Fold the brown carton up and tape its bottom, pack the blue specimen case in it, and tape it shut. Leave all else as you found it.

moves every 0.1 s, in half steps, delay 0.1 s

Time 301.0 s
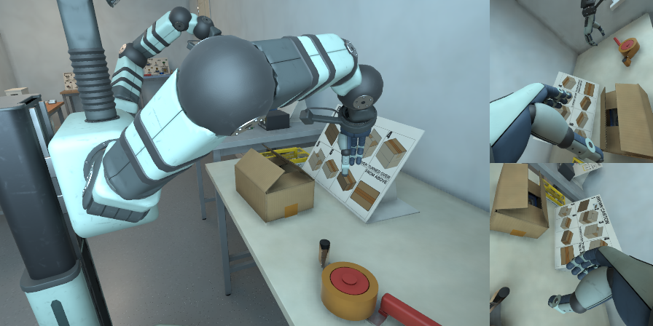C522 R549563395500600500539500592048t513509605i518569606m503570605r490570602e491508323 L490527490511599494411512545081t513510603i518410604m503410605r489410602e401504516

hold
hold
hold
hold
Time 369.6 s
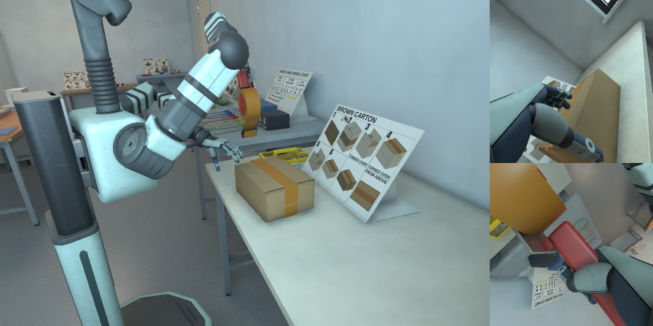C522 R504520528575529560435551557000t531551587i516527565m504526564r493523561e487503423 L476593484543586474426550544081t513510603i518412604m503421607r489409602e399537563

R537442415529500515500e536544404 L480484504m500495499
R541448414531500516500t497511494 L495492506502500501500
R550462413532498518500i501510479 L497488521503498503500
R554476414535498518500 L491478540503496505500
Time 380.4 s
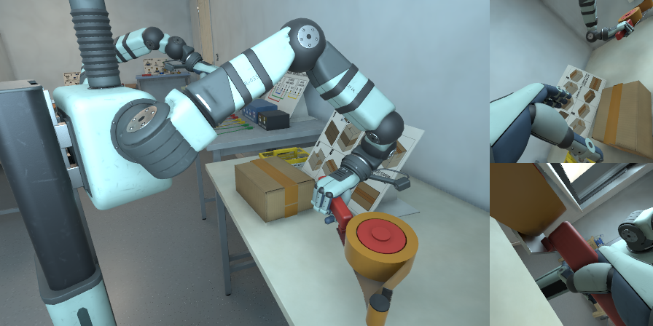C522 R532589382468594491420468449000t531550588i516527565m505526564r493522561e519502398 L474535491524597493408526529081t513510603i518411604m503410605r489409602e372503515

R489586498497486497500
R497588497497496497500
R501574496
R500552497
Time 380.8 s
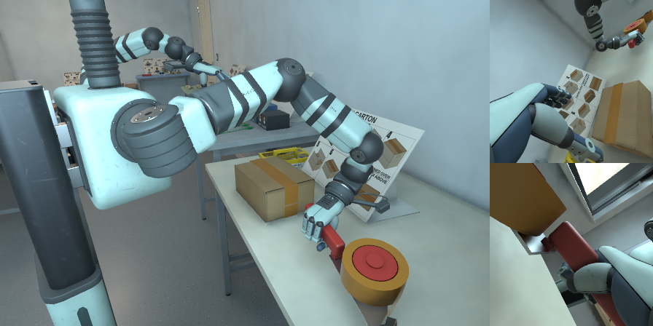C522 R529607382471595487427469439000t531550588i516527565m505526564r493522561e517519413 L474535491525597492408526529081t513510603i518411604m503410605r489409602e371503515

R498534499
R497526500
R498524499t498512493
R498522499
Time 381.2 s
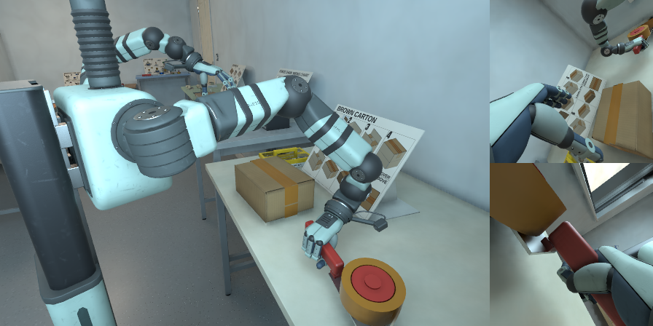C522 R529616381471595487427469439000t531550588i516527565m505526564r493522561e519526412 L474535491525597493408526529081t513510603i518411604m503410605r489409602e371503515

R500516500
R500510500
R498506499t498512492
hold
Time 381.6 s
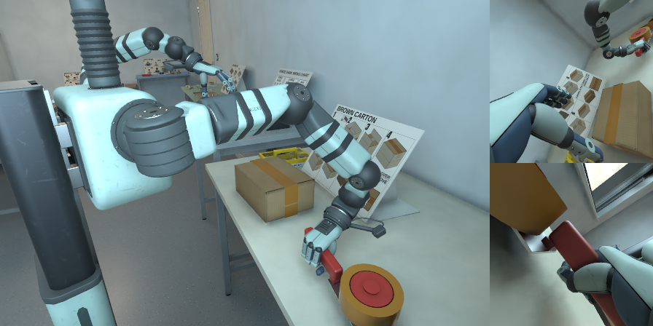C522 R529620381472595485426469440000t531550588i516527565m505526564r493522561e520530411 L474535491525597492408526529081t513510603i518411604m503410605r489409602e371503515

R500500497501498498500i500510480
hold
hold
R498500499501500498500t498502499i501506490m500504493r499507490
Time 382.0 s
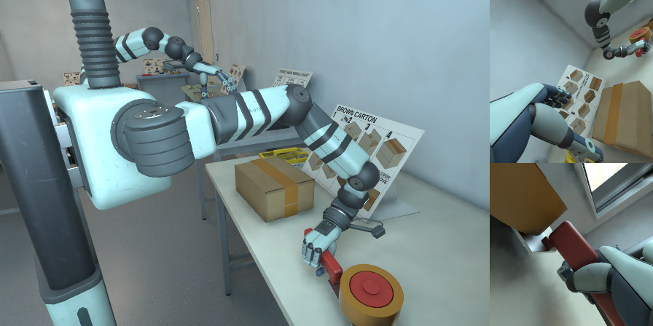C522 R529621381472595484427468440000t531551587i516527565m505526564r493522561e520530412 L474535491525597492408526529081t513510603i518411604m503410605r489409602e371503515

Rt497495506i501503503m500505498r499507491
Rt496480515i502511526m500511518r499505503
Rt492460517i502536539m499530535r498521530
Rt485449510i502557532m499553536r497545539
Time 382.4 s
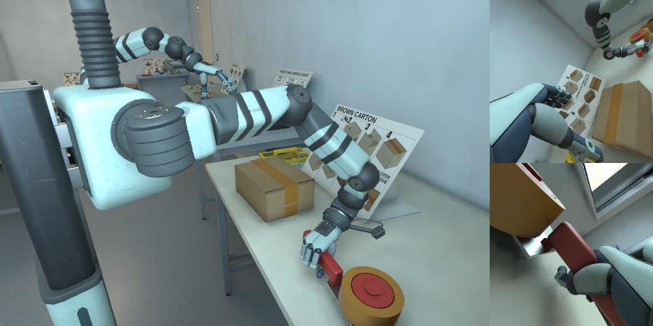C522 R529621381472595484427468440000t529539598i517532581m505532574r492527568e520530412 L474535491525597492408526529081t513510603i518411604m503410605r489409602e371503515

Rt486461503i502547514r496556531
Rt492471498i499529499m500535506r498549511
Rt492473495m500517500r500525499
Rt490472492r501511498
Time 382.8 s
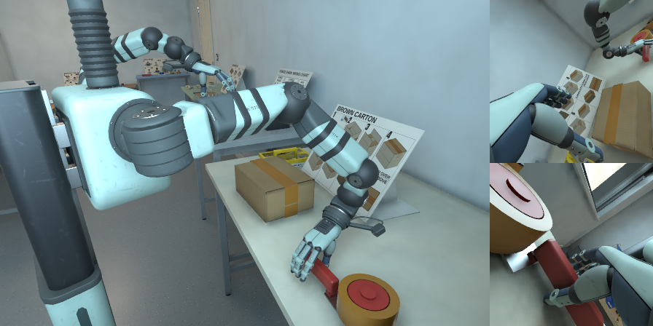C522 R529619381473595484426469440066t519507607i519586605m504584606r488584604e519529412 L473535491525597493408526529081t513510603i518411604m503410605r489409602e372503515

Rt489472491r501503499
R500512503t490474490
R499504502t493479490
R497486500t496486492
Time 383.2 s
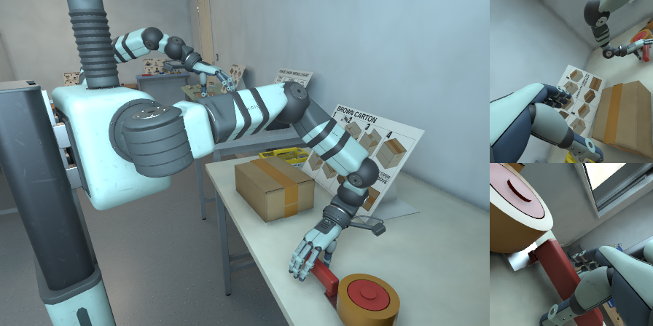C522 R529620381474595485426470440081t510484601i518589604m504589605r489590602e519529412 L474535491525597492408526529081t513510603i518411604m503410605r489409602e372503515

R497456497t499492495
R498426496t503508504
R495410496t505514508
R494406495
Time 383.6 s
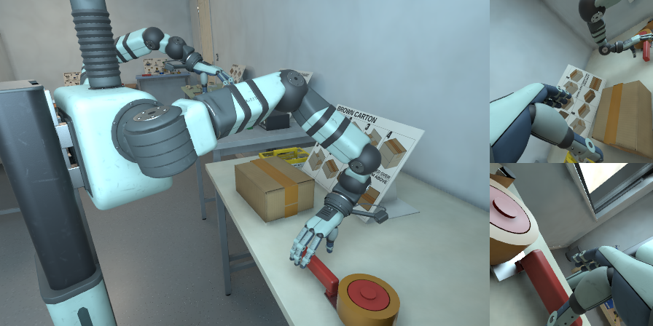C522 R530609381473595485427469439081t509478598i518589604m504589605r489590602e517523414 L474535491525597492408526529081t513510603i518411604m503410605r489409602e371503515

R494408495t503508504
R494408495
R492408493
R491410492
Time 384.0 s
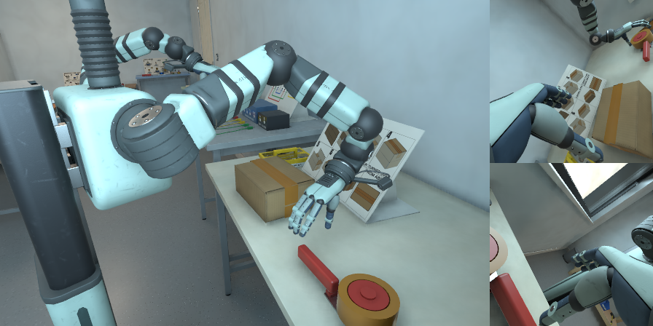C522 R529589381473595485427469439081t512489603i518589604m504589605r489590602e512508414 L474535491525597492408526529081t513510603i518411604m503410605r489409602e371503515

R491414492
R491434492
R494456495
R497480497
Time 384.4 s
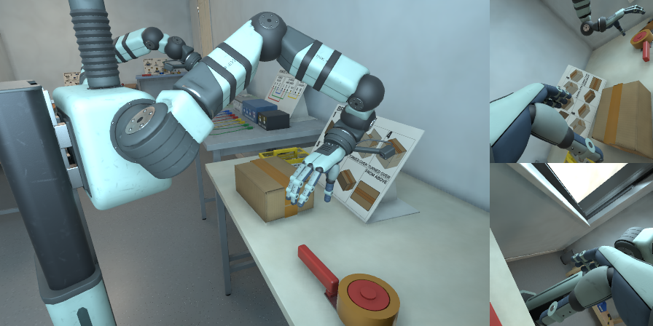C522 R527572380473595485427469439081t512489603i518589604m504589605r489590602e507496411 L474535491525597492408526529081t513510603i518411604m503410605r489409602e371503515

hold
hold
R498500496
hold
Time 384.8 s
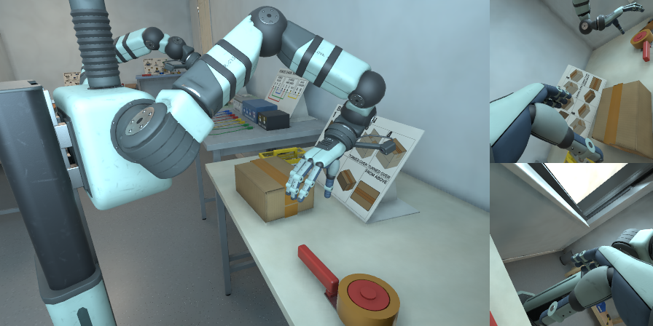C522 R527571380472595485427469439081t512489603i518589604m504589605r489590602e506493409 L474535491525597492408526529081t513510603i518411604m503410605r489409602e372503515

hold
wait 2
R497502500
hold
R497500497
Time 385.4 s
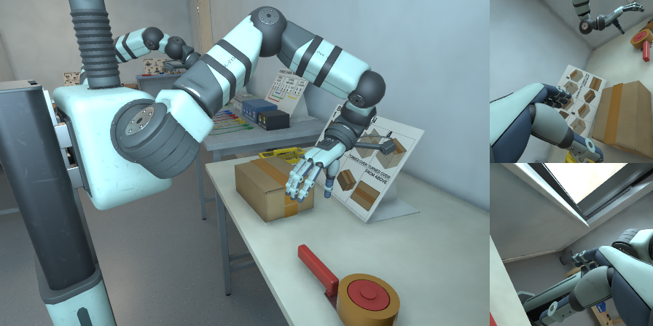C522 R527571380472595485427469439081t512489603i518589604m504589605r489590602e506493409 L474535491525597492408526529081t513510603i518411604m503410605r489409602e372503515

hold
hold
R501500498500512497500
R504500501498524493500
R509500502497536492500
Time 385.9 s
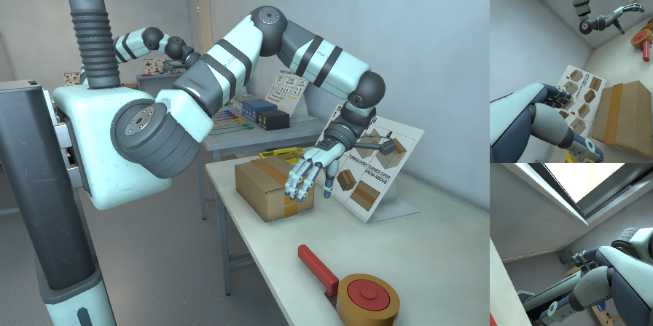C522 R527571381473595485425469442081t512489603i518589604m504589605r489590602e507492406 L474535491525597492408526529081t513510603i518411604m503410605r489409602e372503515

R512500505497544492500
R513498506498550490500
R512498508498552490500
R511498509498550490500
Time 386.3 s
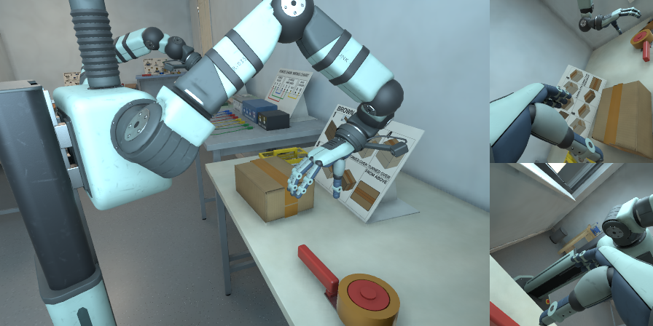C522 R530571383475596491409473469081t512489603i518589604m504589605r489590602e514487385 L474535491525597492408526529081t513510603i518411604m503410605r489409602e371503515

R509498511496550489500
R509498511496550489500
R509498511498550490500
R511498509498550490500
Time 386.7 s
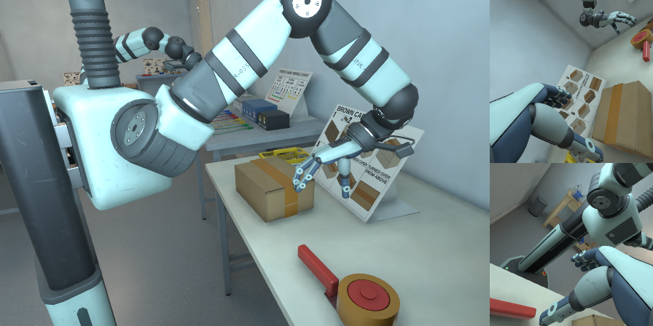C522 R533571385480598497402480507081t512489603i518589604m504589605r489590602e516486369 L474535491525597492408526529081t513510603i518411604m503410605r489409602e372503515

R511498509496550489500
R509498511496550489500
R509498511498550490500
R509498511498550490500
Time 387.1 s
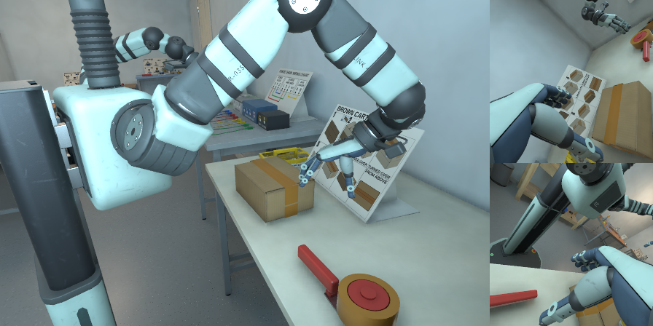C522 R536570388486599501411488544081t512489603i518589604m504589605r489590602e513484359 L474535491525597493408526529081t513510603i518411604m503410605r489409602e372503515

R509498511496550489500
R509498511496550489500
R509498511496550489500e474482475
R508498509498540490500e477486480
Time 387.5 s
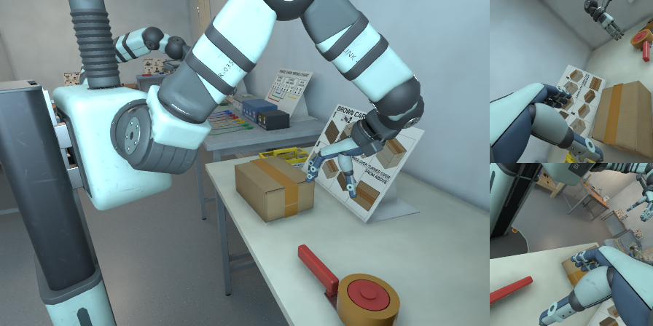C522 R539570391494600501433495574081t512489603i518589604m504589605r489590602e508480354 L474535491525597493408526529081t513510603i518411604m503410605r489409602e372503515

R506498505500528494500
R503498503500514497500
hold
hold
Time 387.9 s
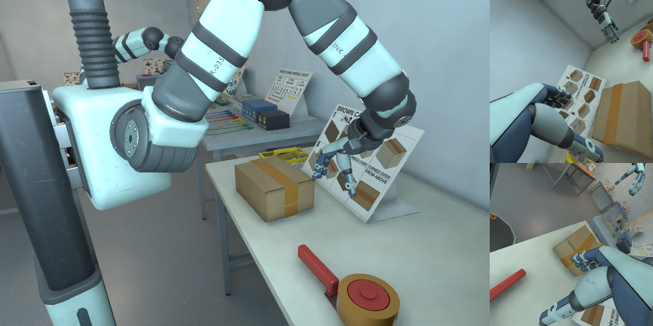C522 R541570392499600501451499587081t512489603i518589604m504589605r489590602e505478351 L474535491525597492408526529081t513510603i518411604m503410605r489409602e372503515

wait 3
R497498500
hold
R497498500
hold
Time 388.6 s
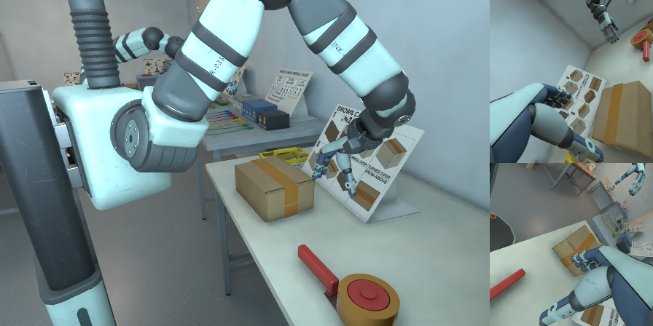C522 R541570392499600501451499587081t512489603i518589604m504589605r489590602e504478351 L474535491525597493408526529081t513510603i518411604m503410605r489409602e372503515

hold
hold
hold
hold
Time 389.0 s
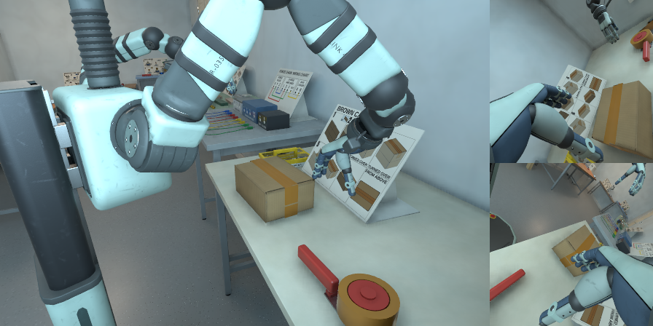C522 R541570392499600501451499587081t512489603i518589604m504589605r489590602e504478351 L474535491525597493408526529081t513510603i518411604m503410605r489409602e372503515

hold
hold
hold
hold
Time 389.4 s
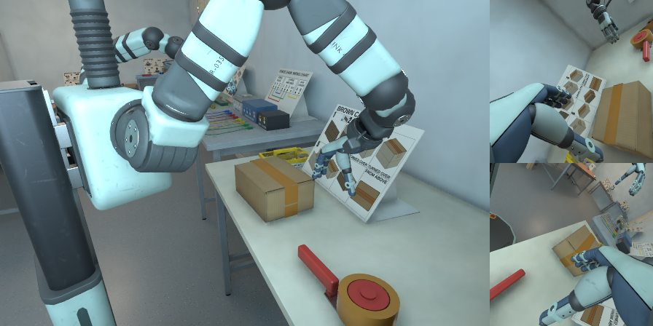C522 R541570392499600501451499587081t512489603i518589604m504589605r489590602e504478351 L474535491525597493408526529081t513510603i518411604m503410605r489409602e372503515

done
